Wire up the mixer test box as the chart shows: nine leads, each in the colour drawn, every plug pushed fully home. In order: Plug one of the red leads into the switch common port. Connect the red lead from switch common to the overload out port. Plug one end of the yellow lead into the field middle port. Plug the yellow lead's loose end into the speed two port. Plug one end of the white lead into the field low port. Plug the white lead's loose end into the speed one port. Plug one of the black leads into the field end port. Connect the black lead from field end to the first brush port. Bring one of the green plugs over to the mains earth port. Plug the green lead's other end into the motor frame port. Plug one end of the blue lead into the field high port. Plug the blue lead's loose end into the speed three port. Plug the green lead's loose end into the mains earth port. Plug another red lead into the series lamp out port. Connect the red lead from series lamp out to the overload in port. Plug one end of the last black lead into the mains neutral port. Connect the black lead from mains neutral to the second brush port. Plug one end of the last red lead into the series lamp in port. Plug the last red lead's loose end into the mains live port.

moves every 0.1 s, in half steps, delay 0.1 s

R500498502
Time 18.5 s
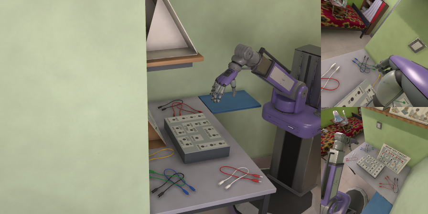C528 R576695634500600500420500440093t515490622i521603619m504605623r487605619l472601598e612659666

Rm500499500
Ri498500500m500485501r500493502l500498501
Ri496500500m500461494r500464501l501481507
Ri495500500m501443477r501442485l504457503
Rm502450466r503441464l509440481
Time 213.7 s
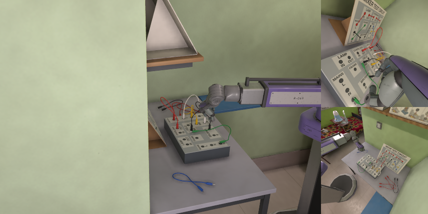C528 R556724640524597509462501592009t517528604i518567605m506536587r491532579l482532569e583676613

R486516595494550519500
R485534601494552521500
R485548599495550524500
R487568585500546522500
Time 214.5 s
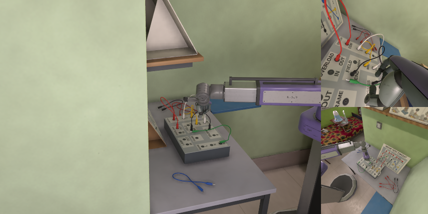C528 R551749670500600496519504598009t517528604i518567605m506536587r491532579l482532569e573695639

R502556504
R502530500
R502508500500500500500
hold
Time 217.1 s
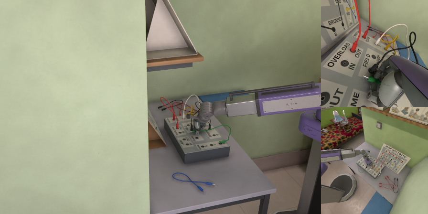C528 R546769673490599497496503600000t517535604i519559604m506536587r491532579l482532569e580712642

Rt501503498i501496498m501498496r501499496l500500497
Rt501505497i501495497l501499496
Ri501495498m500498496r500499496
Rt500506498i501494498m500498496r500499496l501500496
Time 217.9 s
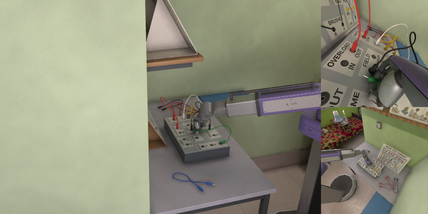C528 R546769673490599497496503600000t518537603i519558603m507533578r492529571l484531561e580712642

Rm500499496r500499496l500500497
Ri501494497m500499496r500500496l500500498
Rm500500497r500500496
R502496500t502510494i502490494m500501498l500500501
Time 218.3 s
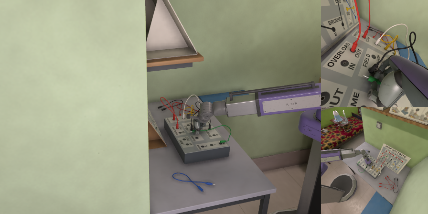C528 R546769673490599497496503600000t517537604i519558603m507531573r492529567l483531557e580712642

R502488500t502516490i503485489r500501498
R500474500t502517489i502484488m500501499r500501498
R500460498500498498500t502518489i502484489m500500499r500500497l501500500
R500446496501494488500t503518488m500500499
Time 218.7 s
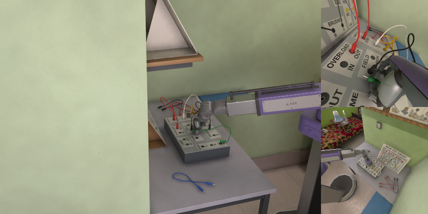C528 R546765673490599497496503600000t517537604i520556602m507532571r492529565l483531557e580708642

R501434494503490476500m500500499
R499432490504484464500
R502440484507480456500
R502458478509480453500
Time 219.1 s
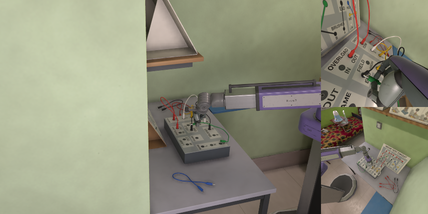C528 R547751671513599500486502599000t518537604i519556603m507532570r492529564l483531556e573697639

R505472476509478451500
R505484474512478449500
R507494475516478449500
R507506475517480452500
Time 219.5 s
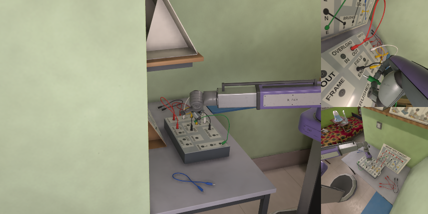C528 R549747667542590510473501596000t518537604i519556603m507532570r492529564l483531556e562698632

R509516475517480452500
R508530479519480456500
R506540481518480460500
R504546486513486469500
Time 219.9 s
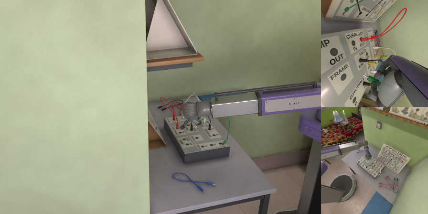C528 R551751663565570529460500591000t518537604i519556603m507532570r492529564l483531556e556710622

R503548492508492483500
R502538498
R502518500
R502504500500500500500t503519486i503485490l500500501
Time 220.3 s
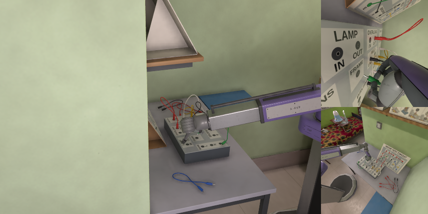C528 R552759662571560536455500589000t518537604i519556603m507532570r492529564l483531556e555720619

hold
hold
hold
hold
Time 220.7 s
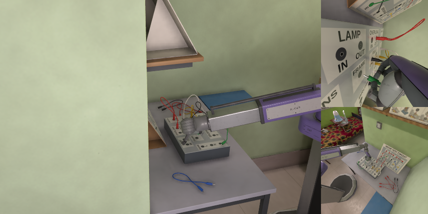C528 R552759662571560536455500589000t518537604i520557603m507532570r492529564l483531557e555720619

R502502500
R504506502
R504508502
R502506502
R502506500
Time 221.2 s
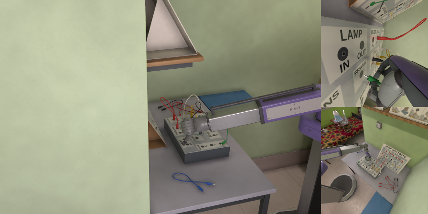C528 R552761662571560536455500589000t518537604i520557603m507532570r492529564l483531557e555721620

R500508500
R498504498
R494500495
R493498493
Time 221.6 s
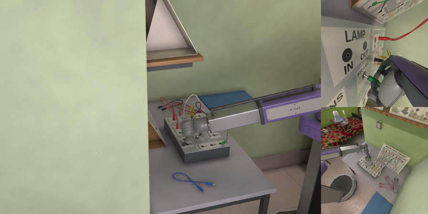C528 R552762662571560536455500589000t518537604i520557603m507532570r492529564l483531557e555722619

R493498491
R491500491
R491500491
R491502491
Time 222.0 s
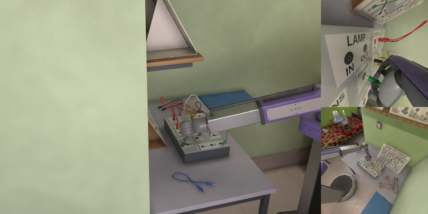C528 R550762660571560536455500589000t517538604i520556603m507532570r492529564l483531557e553722618

R491504491
R492504495
hold
hold
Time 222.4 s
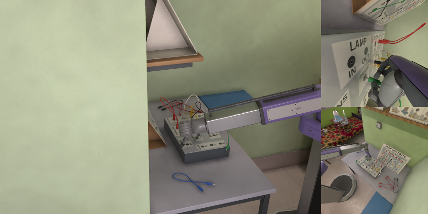C528 R549762659571560536455500589000t517538604i520556603m507532570r492529564l483531557e552722617

hold
hold
hold
R498504500i503486491
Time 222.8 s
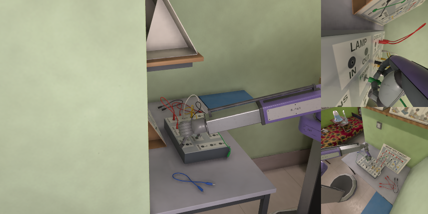C528 R549762659571560536455500589000t517538604i520556603m507532570r492529564l483531557e552722617

R496506500
R496510500
R498512500
R500510500
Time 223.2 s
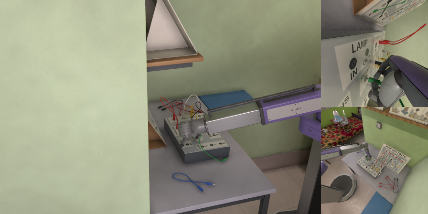C528 R548763659571560536455500589000t516538604i519557603m507532570r492529564l483531557e551723617

R500512500t505519485
R500514502
R500516502
hold
